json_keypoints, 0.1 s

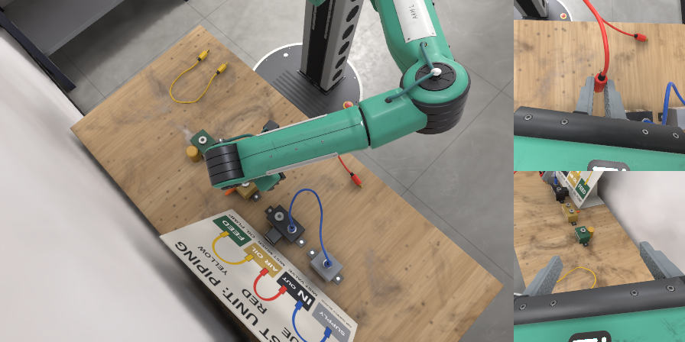R 479 -98 1181, 53 70 -48, 84 -37 39, 110. L 535 385 1019, -57 11 -82, 19 98 1, 15. Base. Camera 734 588 1797, -18 -28 -94, -72 69 -7
{"right": {"points": [415.3, -181.6, 1238.5, 424.1, -73.6, 1155.6, 533.7, -122.1, 1205.9]}, "left": {"points": [603.3, 371.5, 1116.9, 538.6, 402.3, 1019.1, 531.9, 367.9, 1018.9]}, "base": [0.0, 0.0, 0.000]}

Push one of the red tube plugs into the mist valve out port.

{"right": {"points": [415.2, -181.6, 1238.4, 424.0, -73.5, 1155.6, 533.6, -122.0, 1206.1]}, "left": {"points": [615.0, 356.1, 1111.0, 548.1, 391.3, 1017.3, 541.3, 372.4, 1017.2]}, "base": [0.0, 0.1, 0.000]}
